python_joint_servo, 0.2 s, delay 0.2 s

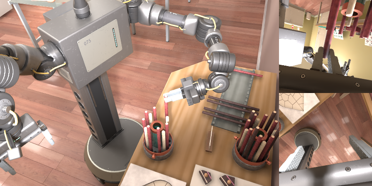R joints -13 140 17 102 -75 46 122, 420 -479 1248, 0 0 -100, 0 -100 0, 110. L joints 83 23 -84 75 -63 66 30, 482 27 1093, -63 -74 -25, 76 -65 0, 13. Torso joints 763. Base. Camera 901 -459 1813, -53 44 -73, 71 70 -10
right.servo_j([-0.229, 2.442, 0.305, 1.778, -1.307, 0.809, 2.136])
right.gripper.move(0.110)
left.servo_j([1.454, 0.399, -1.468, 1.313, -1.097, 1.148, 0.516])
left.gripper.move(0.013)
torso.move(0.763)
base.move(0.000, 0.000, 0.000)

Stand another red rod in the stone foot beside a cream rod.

right.servo_j([-0.228, 2.442, 0.306, 1.778, -1.307, 0.809, 2.137])
left.servo_j([1.436, 0.363, -1.456, 1.289, -1.081, 1.122, 0.533])
left.gripper.move(0.000)
base.move(0.000, 0.000, -0.001)
